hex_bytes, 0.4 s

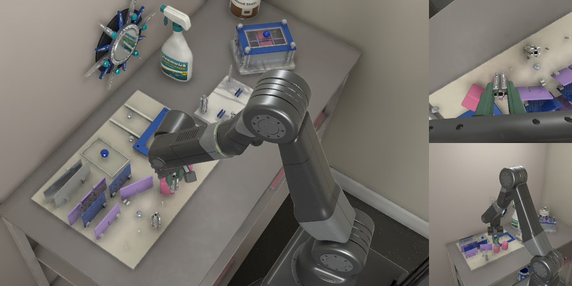R -7 1299 743, 0 100 0, -85 0 -52, 19. Base. Camera 1445, 6 83 55, 100 -8 0

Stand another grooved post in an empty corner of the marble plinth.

6614855A97FD7FC704FFF800800800
